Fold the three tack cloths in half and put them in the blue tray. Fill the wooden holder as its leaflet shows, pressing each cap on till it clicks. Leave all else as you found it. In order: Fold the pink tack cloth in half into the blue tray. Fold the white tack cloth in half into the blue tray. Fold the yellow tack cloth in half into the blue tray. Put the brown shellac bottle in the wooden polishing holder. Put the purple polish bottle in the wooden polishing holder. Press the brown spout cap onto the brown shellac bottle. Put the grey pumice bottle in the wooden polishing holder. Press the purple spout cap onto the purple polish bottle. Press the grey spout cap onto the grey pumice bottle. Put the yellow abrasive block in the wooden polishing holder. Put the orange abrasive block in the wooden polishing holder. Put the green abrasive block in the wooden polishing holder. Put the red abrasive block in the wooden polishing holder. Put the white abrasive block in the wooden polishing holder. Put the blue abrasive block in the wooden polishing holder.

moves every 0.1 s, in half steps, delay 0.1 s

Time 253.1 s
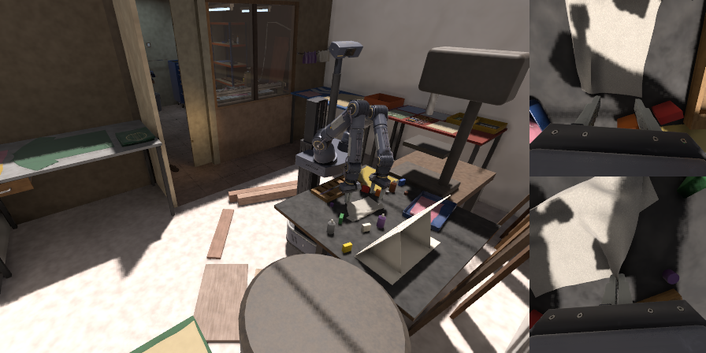C531 R621738573500600500404500474002e622605599 L666732580500600500455500589059e668624642

hold
L500500502
L496512504500502500500
L488526503500504500500
L484536503500506500500
L482536503500506500500
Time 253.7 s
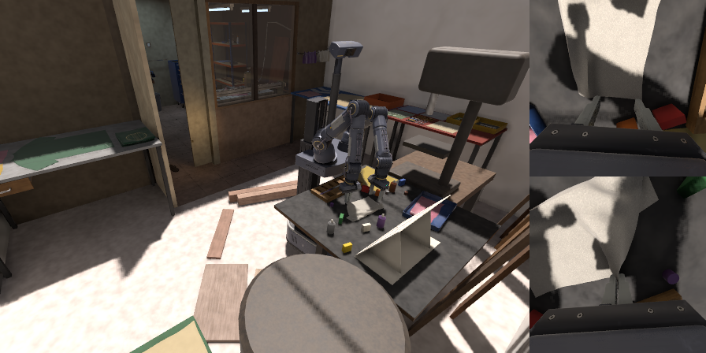C531 R621738572500600500404500474002e622605599 L665735580500600500457500590059e668625641

L488526503
L496516504
L500508502
L500508502
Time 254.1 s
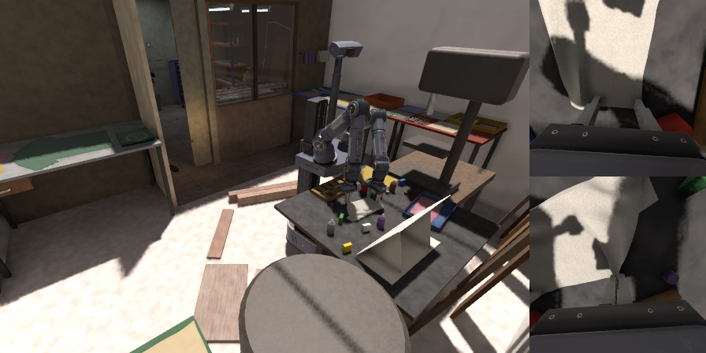C531 R621738572500600500404500473002e622605599 L663741580500600500459500591059e666629639

L500506502
hold
hold
L500504502500500500490
hold
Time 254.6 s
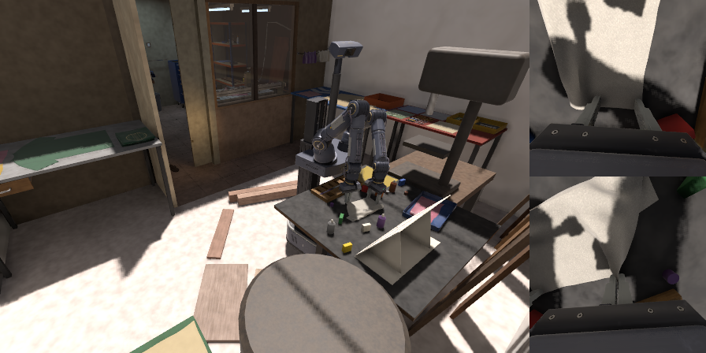C531 R621738573500600500404500473002e622605599 L663741580500600500458500591059e666629639

hold
hold
L500504504500500500497
hold
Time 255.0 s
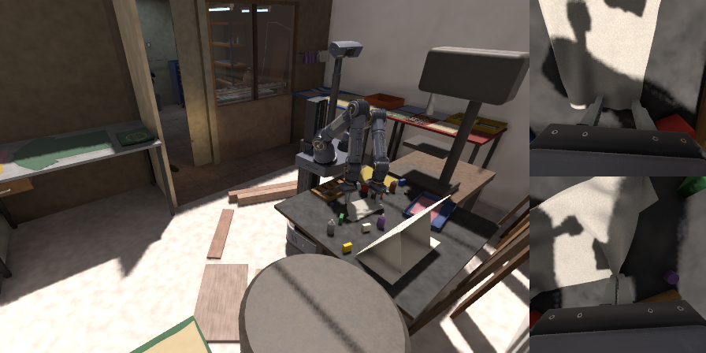C531 R621738572500600500404500473002e622605599 L663741580500600499458501591048e666629639

L500504504500500500490
L500504504502500500490
L502504504500500500497
hold
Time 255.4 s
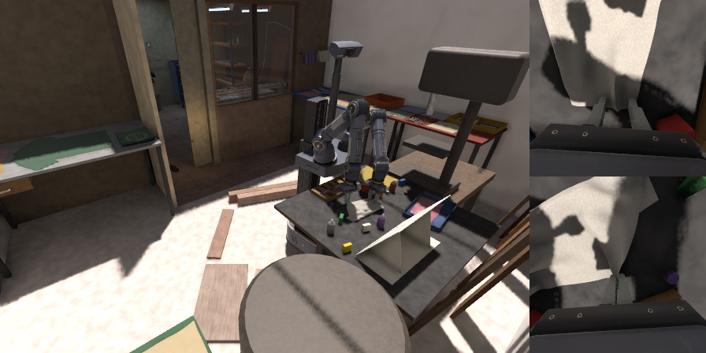C531 R621738573500600500404500473002e622605599 L663741580500600500458500591036e666630638

hold
hold
L500504506502500500490
L500504506502500500490
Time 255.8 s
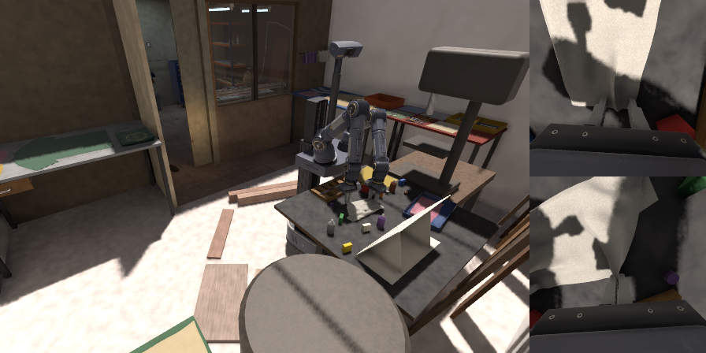C531 R621738573500600500404500473002e622605599 L663741580500600499458500591026e666629639

L500504504500500500497
hold
hold
hold
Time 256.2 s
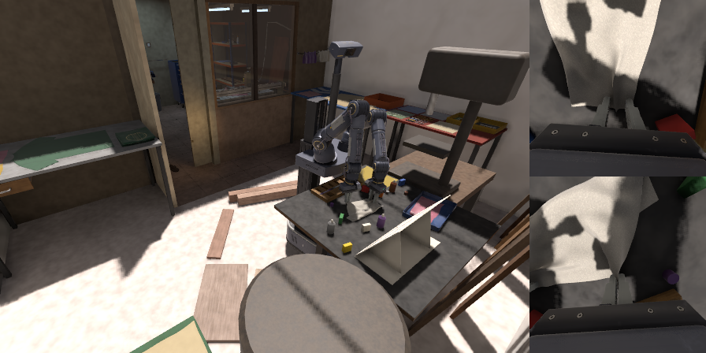C531 R621738573500600500404500473002e622605599 L663741580500600499458501591026e667629639

hold
hold
L502504504500500500490
L502504504500500500490
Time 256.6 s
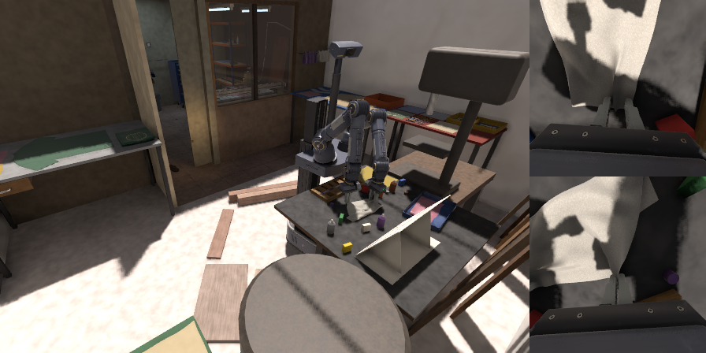C531 R621738573500600500404500473002e622605599 L663741580500600499458501591016e667629639

L500504504502500500495
hold
hold
hold
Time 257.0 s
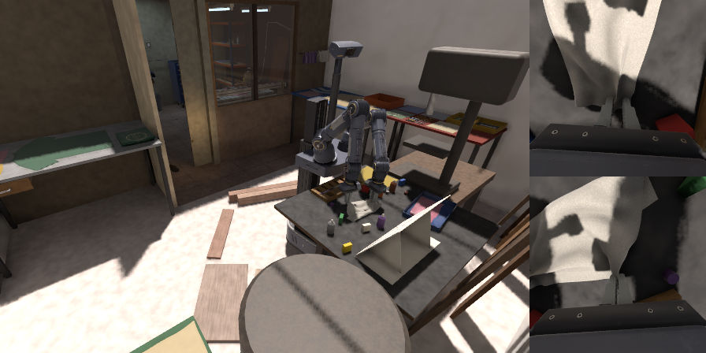C531 R621738573500600500404500473002e622605599 L663741580500600500458500591016e667630638

hold
hold
L500504504500500500493
L500504504500500500493
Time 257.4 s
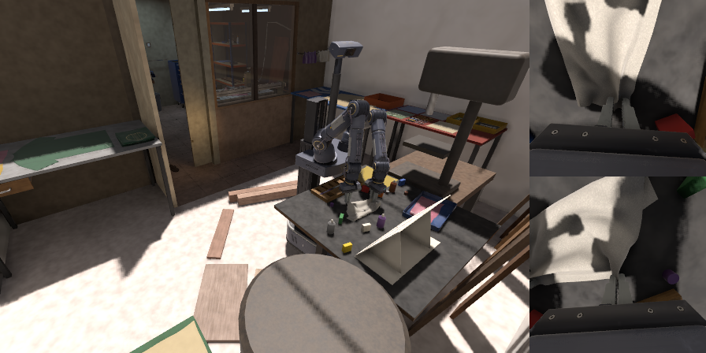C531 R621738573500600500404500473002e622605599 L663741580500600500458500591008e667630638

hold
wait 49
R502490500 L502496504
R502480500 L502488504
R504472498500498500500 L500478504500498500495
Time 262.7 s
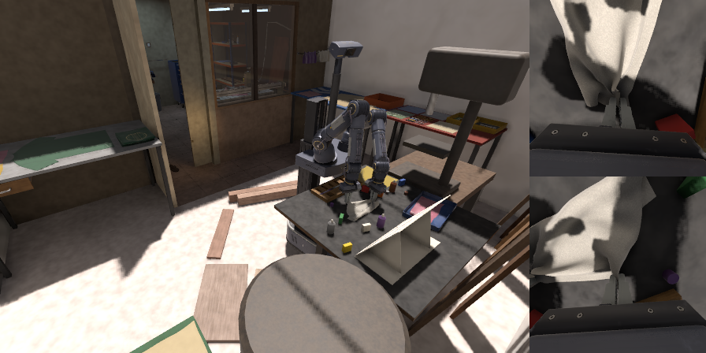C531 R621737572500600500404500473002e622604601 L663741580500600500458500591005e667629639

R502468498e505486524 L500470504
R502464496500496500500 L500466502500498500500
R504460496 L502462502500496500500
R504456494500496500500 L500460502
